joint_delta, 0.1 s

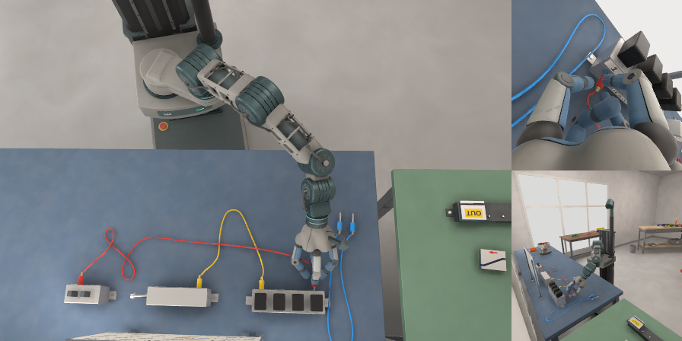R joints -55 17 57 67 37 13 115, 765 362 43, 77 -14 -62, -18 -98 0, 21, tips 0 -20 158, 26 0 157, 0 20 157, 24 0 99. Torso joints 552. Base. Camera 833 244 1292, -31 0 -95, 16 99 -5

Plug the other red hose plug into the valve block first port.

R501499501498500501499494t500506500i500500500m500494500r500500501 B500500500
